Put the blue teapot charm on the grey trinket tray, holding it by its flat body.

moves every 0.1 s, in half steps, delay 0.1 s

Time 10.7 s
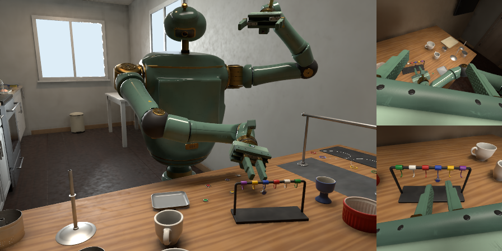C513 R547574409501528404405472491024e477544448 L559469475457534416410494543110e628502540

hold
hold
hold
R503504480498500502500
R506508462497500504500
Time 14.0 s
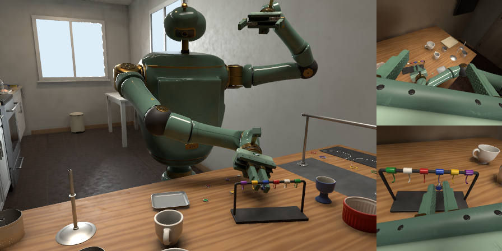C513 R547577402499527404405469492015e478542448 L559469475457534416410494543110e629502540

R499480518518502501500
R499476520526502502500e494484489
R498482514518500503500
hold
R500498502502500500500
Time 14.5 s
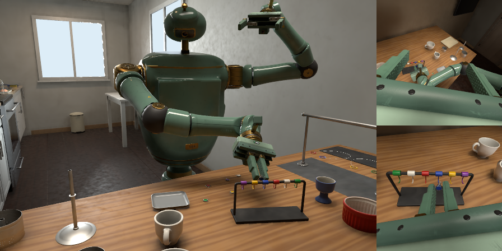C513 R547572405498540409406469488015e477540446 L559469475457534416410494543110e629503540

hold
hold
R481498507508500499500
R459498514518498499500
R439500517528498500500
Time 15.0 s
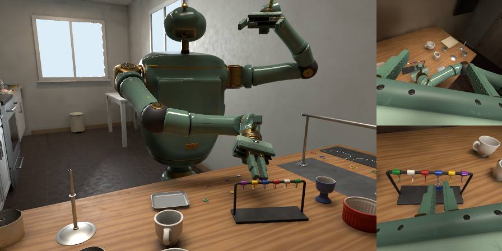C513 R546572406498543410406470487015e475540445 L559469475457533416410493543110e629503540

R427502517534498501500
R421506516536498499500
R419508514538498500500e416498479
R419510514538498500500e416492481
R419512512538498500500
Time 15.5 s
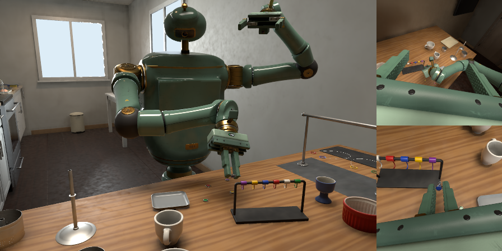C513 R528573410501568427406476476015e456542439 L559469475457533416410493543110e629503540

R419516512538498500500
R420518510538498500500
R422520510538496500500
R422524510540496500500
R424530511538498500500
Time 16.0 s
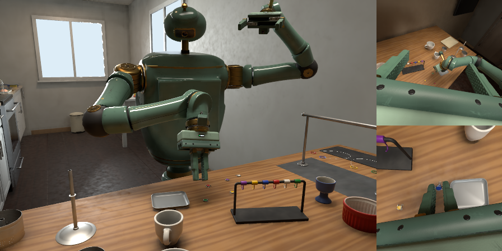C513 R507578413503589454407486467015e433540438 L559469475457533416410494543110e629503540

R428534509538498500500
R440534507532498501500
R454532507526498500500
R471528506520498499500
R481522505514498500500
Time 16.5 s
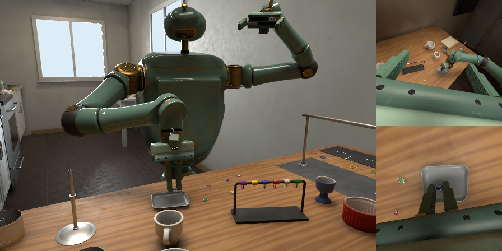C513 R490586415504599483407497463015e418541441 L559469475457534416410494543110e629503540

R491512503
R496504501502500500500
hold
hold
hold
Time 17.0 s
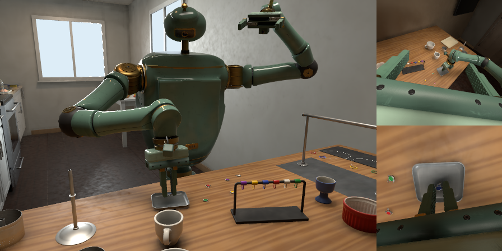C513 R488589416504599490408500462015e416542442 L559469475457534416410494543110e628503540

R500504500
R500508500
R500508502
R500508502
R500506500
R500506500
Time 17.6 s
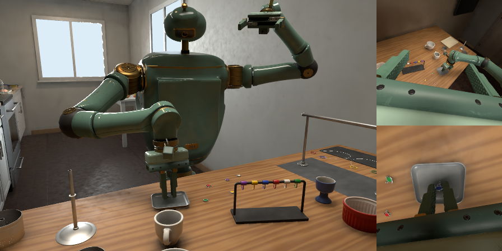C513 R488591416504599490408500462015e416543443 L559469475457534416410494543110e628503540

R500506500
R500506502
R500506502
R500506500
R500506500
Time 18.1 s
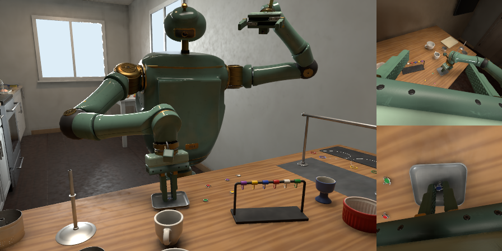C513 R488593416504599490408500462015e416544443 L559469475457534416410494543110e628503540

R500498500
hold
hold
hold
hold
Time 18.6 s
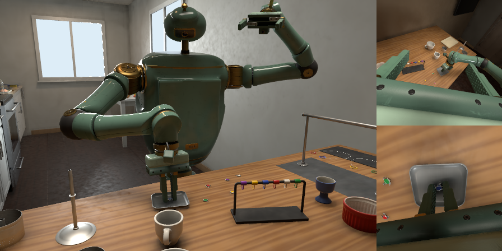C513 R488593416504599490408500462015e416544443 L559469475457534416410494543110e629503540

hold
R500500500500500500515
hold
hold
hold
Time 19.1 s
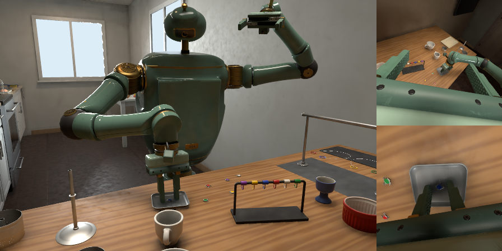C513 R488593416504599490408500462030e416544443 L559469475457534416410494543110e628503540

R500496502
R497478504
R497456508498500500500
R494432515487500494500
R491418521475500490500
R488416525470500487500
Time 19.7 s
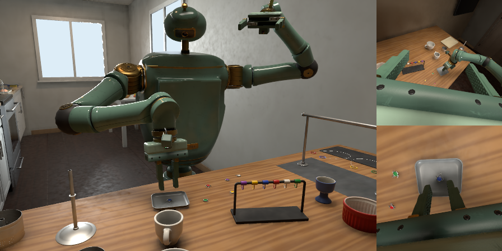C513 R487583418507598484407500462030e414540442 L559469475457534416410493543110e628503540

R490430525473500490500
R494460515483500493500
hold
hold
hold
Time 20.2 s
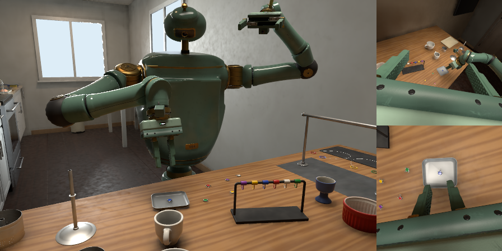C513 R485571422513594468408500462030e407534443 L559469475457534416410494543110e629503540

hold
hold
hold
hold
hold
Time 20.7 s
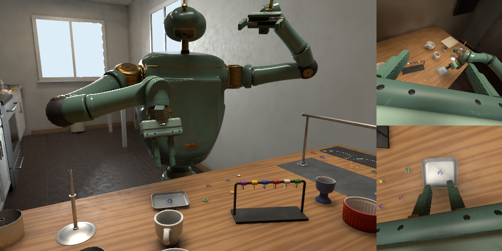C513 R485571422513594468408500462030e407534443 L559469475457534416410494543110e628503540

hold
hold
hold
hold
hold
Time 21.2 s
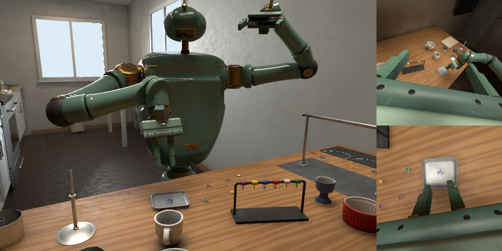C513 R485571422513594468408500462030e407534443 L559469475457534416410494543110e628503540

done
